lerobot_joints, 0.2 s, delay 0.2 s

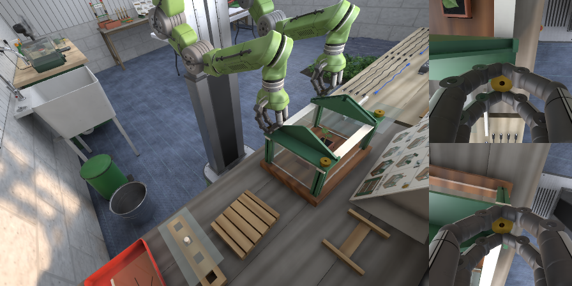R joints -9 -36 72 71 128 136 -55, 412 -149 211, 0 0 -100, -98 -21 0, 0, tips 19 -5 146, 18 7 146, -18 8 146, -18 -4 145. L joints -8 -33 70 70 51 -136 58, 420 151 208, 0 0 -100, -100 2 0, 0, tips 19 7 145, 18 -3 145, -18 -3 145, -18 6 146. Torso joints 832. Base. Camera 751 -569 661, -64 36 -68, 61 77 -17
{"right_j1.pos": -8.7, "right_j2.pos": -35.6, "right_j3.pos": 72.0, "right_j4.pos": 70.9, "right_j5.pos": 128.5, "right_j6.pos": 136.4, "right_j7.pos": -54.7, "right_grip.pos": 0, "right_thumb_x.pos": 18.7, "right_thumb_y.pos": -4.5, "right_thumb_z.pos": 146.1, "right_index_x.pos": 18.4, "right_index_y.pos": 6.7, "right_index_z.pos": 145.8, "right_middle_x.pos": -18.4, "right_middle_y.pos": 7.8, "right_middle_z.pos": 145.8, "right_ring_x.pos": -18.4, "right_ring_y.pos": -3.8, "right_ring_z.pos": 145.1, "left_j1.pos": -7.6, "left_j2.pos": -33.2, "left_j3.pos": 70.3, "left_j4.pos": 70.1, "left_j5.pos": 51.2, "left_j6.pos": -136.2, "left_j7.pos": 57.9, "left_grip.pos": 0, "left_thumb_x.pos": 18.9, "left_thumb_y.pos": 6.6, "left_thumb_z.pos": 144.5, "left_index_x.pos": 18.4, "left_index_y.pos": -3.2, "left_index_z.pos": 145.0, "left_middle_x.pos": -18.4, "left_middle_y.pos": -3.0, "left_middle_z.pos": 145.4, "left_ring_x.pos": -18.4, "left_ring_y.pos": 6.4, "left_ring_z.pos": 146.2, "t1.pos": 832.0, "forward.pos": 0.0, "left.pos": 0.0, "turn_left.pos": 0.0}

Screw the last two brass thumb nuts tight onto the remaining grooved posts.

{"right_j1.pos": -8.9, "right_j2.pos": -30.2, "right_j3.pos": 62.3, "right_j4.pos": 78.5, "right_j5.pos": 123.4, "right_j6.pos": 143.2, "right_j7.pos": -7.3, "right_grip.pos": 0, "right_thumb_x.pos": 18.4, "right_thumb_y.pos": 3.6, "right_thumb_z.pos": 142.2, "right_index_x.pos": 18.4, "right_index_y.pos": -5.3, "right_index_z.pos": 140.6, "right_middle_x.pos": -18.4, "right_middle_y.pos": -3.5, "right_middle_z.pos": 140.9, "right_ring_x.pos": -18.4, "right_ring_y.pos": 5.0, "right_ring_z.pos": 140.6, "left_j1.pos": -7.1, "left_j2.pos": -29.4, "left_j3.pos": 63.0, "left_j4.pos": 76.2, "left_j5.pos": 55.0, "left_j6.pos": -141.2, "left_j7.pos": 8.8, "left_grip.pos": 0, "left_thumb_x.pos": 18.5, "left_thumb_y.pos": 2.4, "left_thumb_z.pos": 142.5, "left_index_x.pos": 18.4, "left_index_y.pos": 6.2, "left_index_z.pos": 140.3, "left_middle_x.pos": -18.4, "left_middle_y.pos": 7.9, "left_middle_z.pos": 140.0, "left_ring_x.pos": -18.4, "left_ring_y.pos": -7.0, "left_ring_z.pos": 139.8, "t1.pos": 832.1, "forward.pos": -0.1, "left.pos": 0.2, "turn_left.pos": 0.0}
